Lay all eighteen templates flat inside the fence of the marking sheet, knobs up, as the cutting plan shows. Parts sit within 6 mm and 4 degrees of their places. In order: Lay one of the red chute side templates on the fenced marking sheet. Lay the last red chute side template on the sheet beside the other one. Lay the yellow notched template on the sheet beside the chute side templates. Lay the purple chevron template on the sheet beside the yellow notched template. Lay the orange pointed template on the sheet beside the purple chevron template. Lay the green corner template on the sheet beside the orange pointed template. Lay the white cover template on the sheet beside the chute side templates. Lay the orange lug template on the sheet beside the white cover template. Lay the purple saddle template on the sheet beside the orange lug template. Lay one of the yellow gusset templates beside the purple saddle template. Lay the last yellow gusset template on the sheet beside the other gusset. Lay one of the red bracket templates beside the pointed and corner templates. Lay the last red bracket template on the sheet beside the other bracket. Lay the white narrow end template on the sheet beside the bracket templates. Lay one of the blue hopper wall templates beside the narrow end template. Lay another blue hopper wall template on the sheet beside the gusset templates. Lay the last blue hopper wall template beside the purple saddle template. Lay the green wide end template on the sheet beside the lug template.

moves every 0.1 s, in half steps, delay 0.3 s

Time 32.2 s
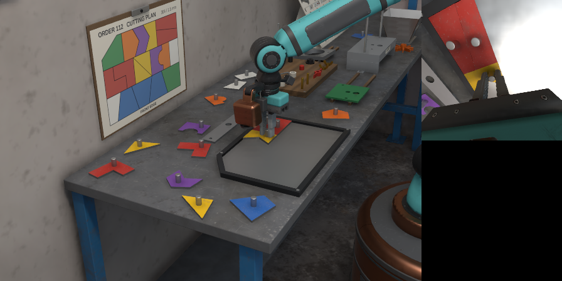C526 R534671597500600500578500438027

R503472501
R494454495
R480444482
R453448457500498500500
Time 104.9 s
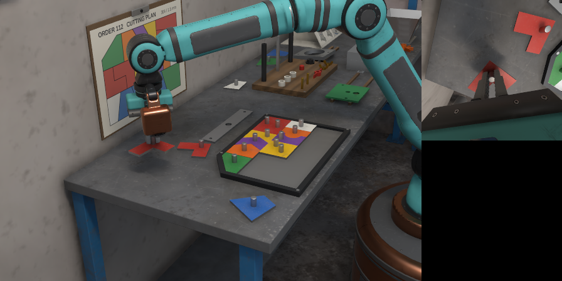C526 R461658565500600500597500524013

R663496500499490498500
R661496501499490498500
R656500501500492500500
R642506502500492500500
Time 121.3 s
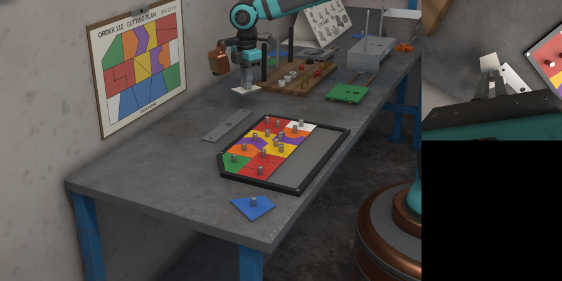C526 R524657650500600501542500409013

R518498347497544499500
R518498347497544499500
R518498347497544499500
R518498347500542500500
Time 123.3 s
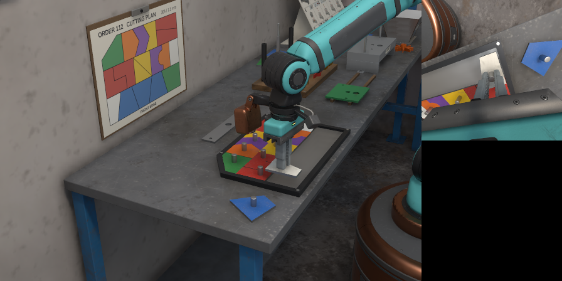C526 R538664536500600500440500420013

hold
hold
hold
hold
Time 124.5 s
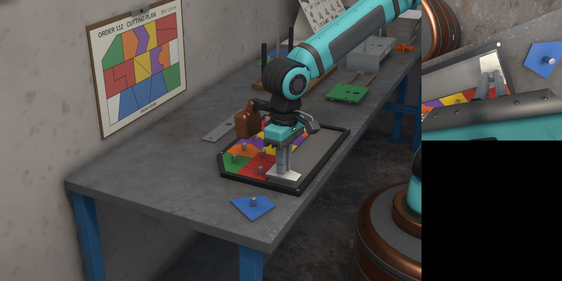C526 R538667536500600500440500420013

R500510500
R499506498
hold
hold
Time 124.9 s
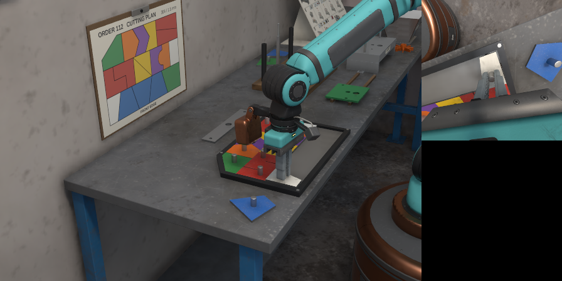C526 R538671536500600500440500420013

hold
R501498502500502500517
hold
hold
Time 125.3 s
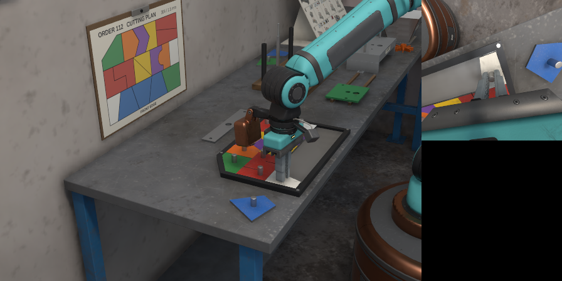C526 R538671536500600500440500420013

hold
R503494501
R503482501
R502464499
R494448492501506502500
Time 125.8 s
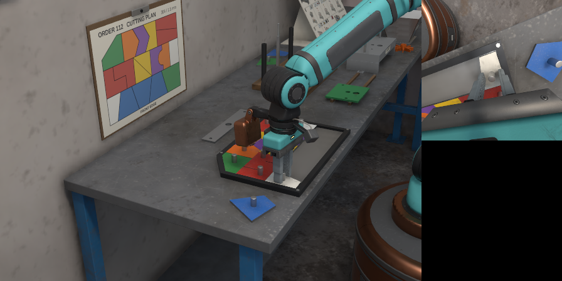C526 R538671536500600500439500421030

R484442477501514502500
R462450448500528500500
R439464423500542500500
R429482411500548500500
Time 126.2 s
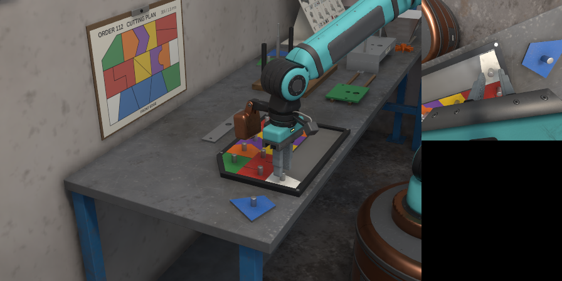C526 R537665535500600500438500422030

R431496414500546500500
R445504427498534501500
R458508442498522501500
R471512462
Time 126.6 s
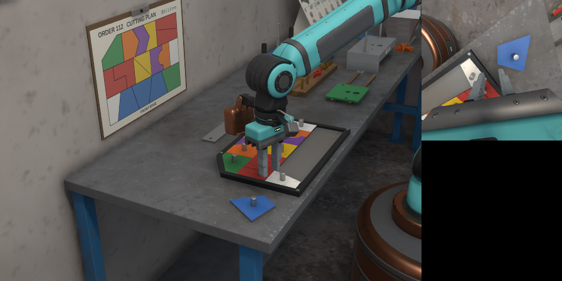C526 R527660522500600501420501439030

R482514478
R493510490500502500500
hold
hold
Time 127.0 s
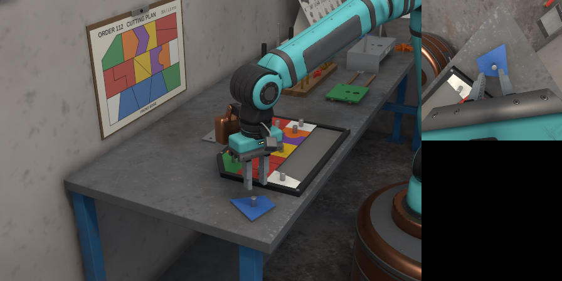C526 R519662511500600500413500450030

hold
R503514501
R503532501
R503546501
R503546501
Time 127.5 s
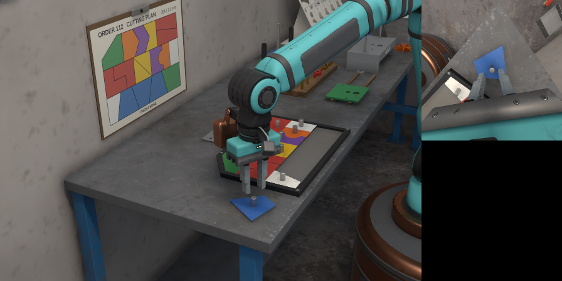C526 R519663511500600500413500451030

R503532501498500501500
R503516501498500501470
R504504502
hold
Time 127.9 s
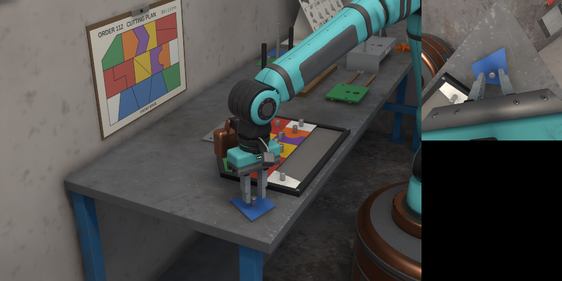C526 R519670511500600500413500451030

hold
R501496502
R501480502
R501458502500494500500
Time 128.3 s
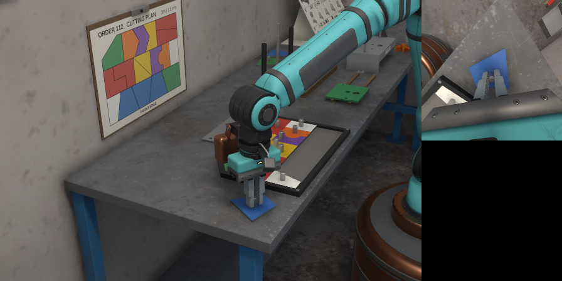C526 R519673511500600500413500451013

R506426505500472500500
R514408513500446500500
R523408526500422500500
R533422541500408500500
R545442554500402500500
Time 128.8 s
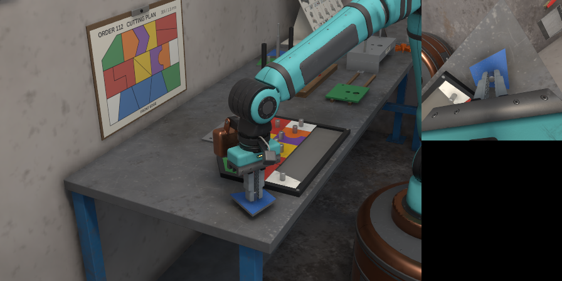C526 R519667511500600500416500446013

R551458564500400500500
R557474568500400500500
R558484570500400500500
R559492571500400500500
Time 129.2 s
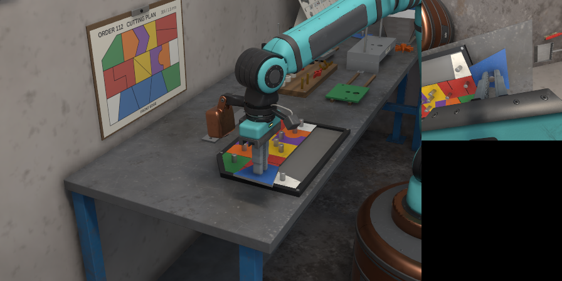C526 R524653517500600500454500411013

R559498571500400500500
R559504571500400500500
R558514570500400500500
R554528567500402500500
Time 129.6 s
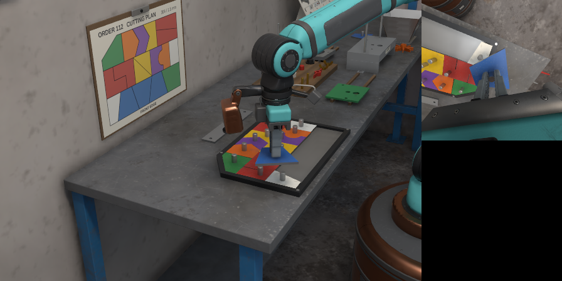C526 R533650529500600500514500401013

R549544561500410500500
R537556543500436500500
R523562526500462500500
R510554510
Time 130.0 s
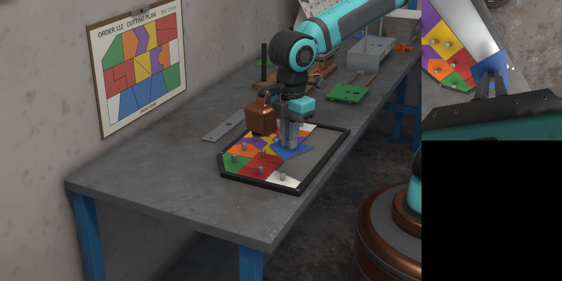C526 R543653542500600500569500428013

R503540505
R503520501
R503506501500500500500
R503498501
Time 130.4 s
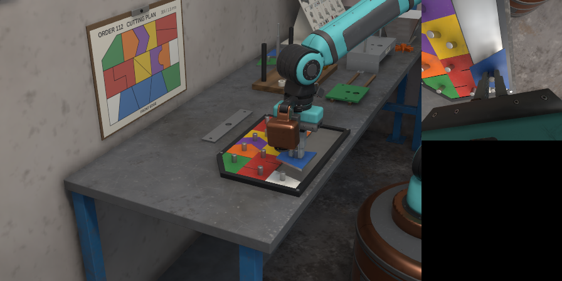C526 R548664548500600500588500452013

hold
hold
R501506502
R501516502
R501522502
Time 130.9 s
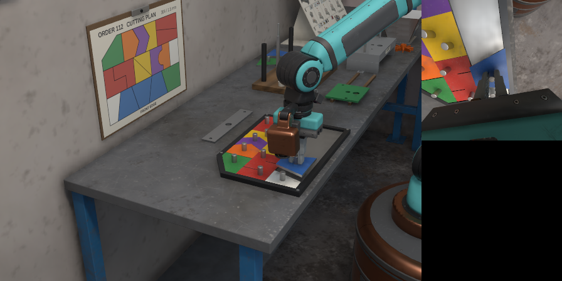C526 R548667548500600500588500452013

R501518502
R500512500
hold
R499500498
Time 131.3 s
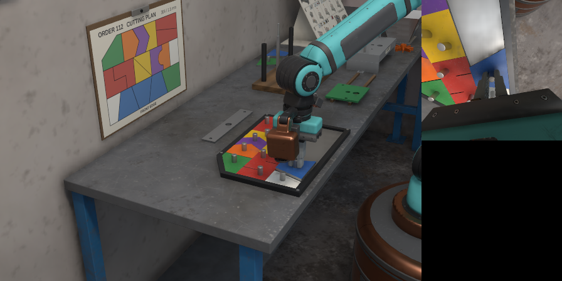C526 R548670548500600500588500452013

R500498500
hold
hold
R503498501500498500517
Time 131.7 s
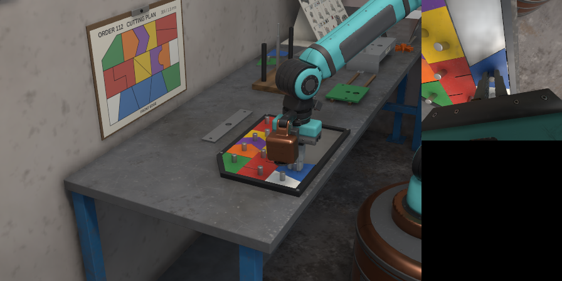C526 R547671548500600500588500452013

hold
hold
hold
R501488502
R501472502
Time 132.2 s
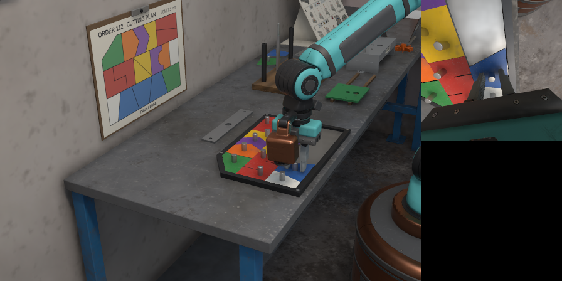C526 R547671548500600500588500453030

R500456510
R498450528
R489452561
R482462600500502500500
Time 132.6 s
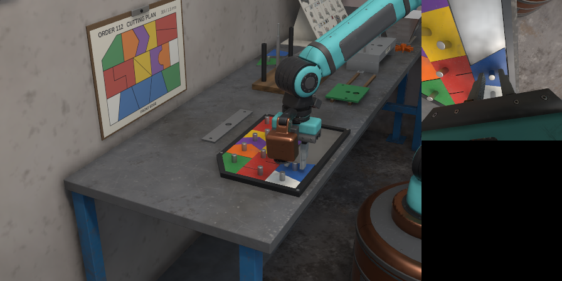C526 R547669548500600500588500453030

R474472632
R472482650
R472488657
R471494659
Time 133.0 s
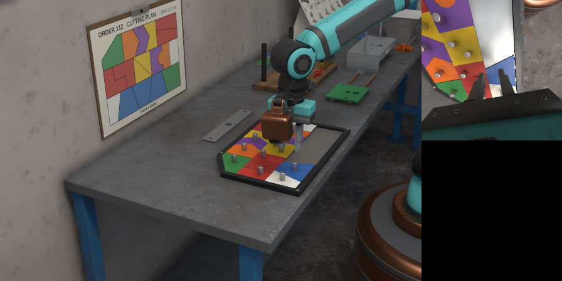C526 R544661560500600500588499452030

R471496659
R471496659
R469498660
R469498660
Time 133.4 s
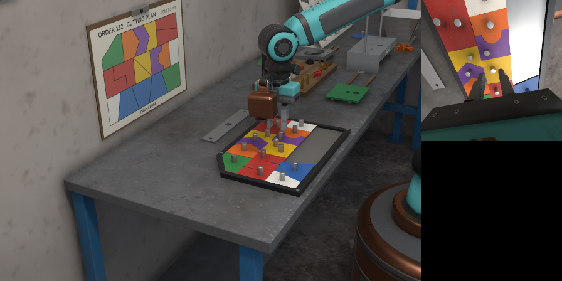C526 R539660587501600499588499452030

R469500660503502501500
R471498659
R471498659
R469498660
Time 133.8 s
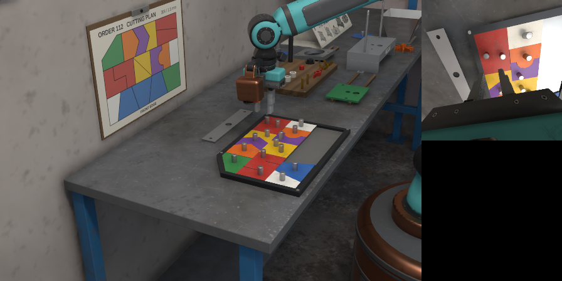C526 R532660618501600499588499452030

R469500660
R469498660
R469498660
R471500659
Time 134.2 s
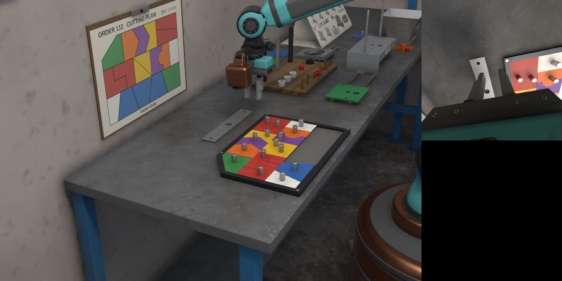C526 R527659643500600499587499451030

R474500659503502501500
R478500658
R486498660
R495498662
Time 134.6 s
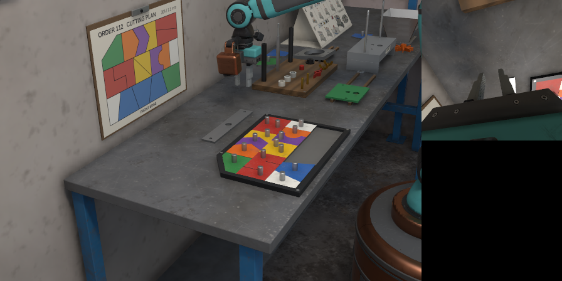C526 R520660674500600499587499451030

R506498661
R518500660
R530500657
R541498654
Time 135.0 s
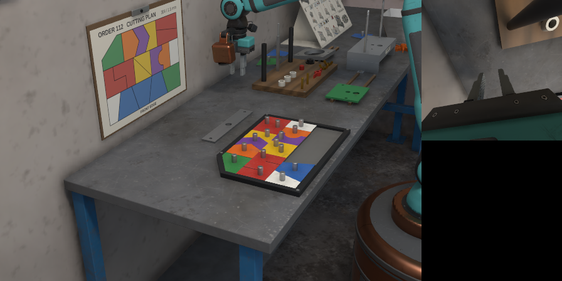C526 R518659703500600499587500451030

R551498652500502500500
R561498648
R572500643
R580498637
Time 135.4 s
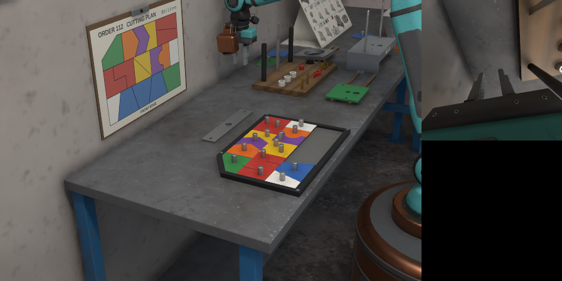C526 R523659727500600499587500451030

R586498635
R587498634
R587498634
R588500631502502499500
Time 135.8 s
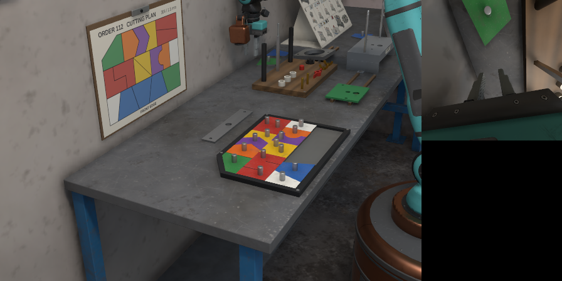C526 R535660753500600499587500450030

R585502626
R579504618
R569506603
R557508582
